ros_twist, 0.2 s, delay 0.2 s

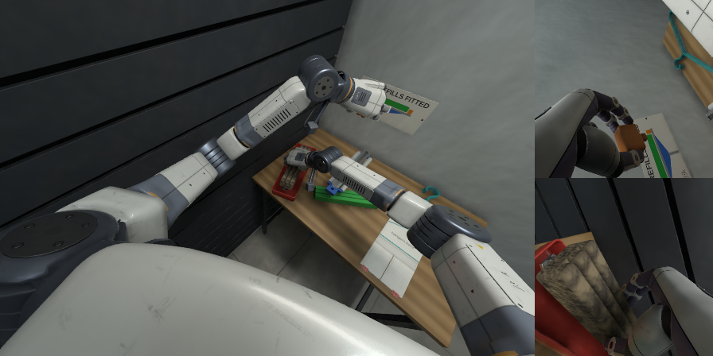R 629 100 101, 45 3 -89, 7 100 6, 49, tips 16 15 125, 24 78 125, 7 78 125, -10 42 56, -22 41 51. L 653 -61 405, 81 -19 -56, 20 98 -4, 33, tips 20 -25 126, 26 -73 126, 3 -72 124, -10 -40 66, -22 -39 60. Base. Camera 119 28 707, 54 22 -81, 37 -93 0

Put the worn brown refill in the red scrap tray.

right_twist: {linear: {x: 0.003, y: 0.001, z: -0.003}, angular: {x: 0.00, y: 0.00, z: 0.00}}
right_gripper: {position: 0.034}
right_thumb: {thumb_x: 0.000, thumb_y: 0.000, thumb_z: 0.000}
right_index: {index_x: 0.000, index_y: 0.000, index_z: 0.000}
right_middle: {middle_x: 0.000, middle_y: 0.000, middle_z: 0.000}
right_ring: {ring_x: 0.000, ring_y: 0.000, ring_z: 0.000}
right_little: {little_x: 0.000, little_y: 0.000, little_z: 0.000}
left_twist: {linear: {x: 0.000, y: 0.000, z: 0.000}, angular: {x: 0.00, y: 0.00, z: 0.00}}
left_gripper: {position: 0.018}
left_thumb: {thumb_x: 0.000, thumb_y: 0.000, thumb_z: 0.000}
left_index: {index_x: 0.000, index_y: 0.000, index_z: 0.000}
left_middle: {middle_x: 0.000, middle_y: 0.000, middle_z: 0.000}
left_ring: {ring_x: 0.000, ring_y: 0.000, ring_z: 0.000}
left_little: {little_x: 0.000, little_y: 0.000, little_z: 0.000}
cmd_vel: {linear: {x: 0.000, y: 0.000}, angular: {z: 0.00}}
